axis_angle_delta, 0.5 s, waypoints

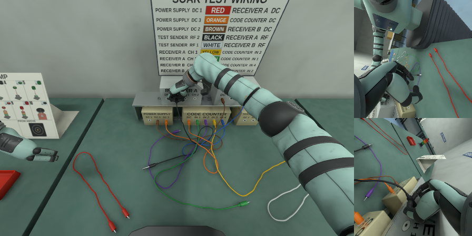R 628 5 152, 19 2 -98, -6 100 1, 1, tips 18 29 90, 16 48 92, 5 37 53. L 334 354 200, 32 -12 -94, 34 94 -1, 8, tips 15 -25 90, 14 -55 92, 5 -36 62. Base. Head 0 39. Camera 150 3 553, 68 0 -73, 0 -100 0

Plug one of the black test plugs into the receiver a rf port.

right position: -5.2 0.1 3.5; rotation: -0.05 -0.06 1.00 4.0; gripper: 0.8; thumb: -0.1 -0.5 0.0; index: -0.1 0.6 -0.1; middle: 0.0 -0.1 0.4
left position: -0.1 -0.1 0.1; gripper: 0.9; thumb: 0.0 0.0 0.0; index: 0.0 0.0 0.0; middle: 0.0 -0.1 0.0
base: 0.0 0.0 0.0
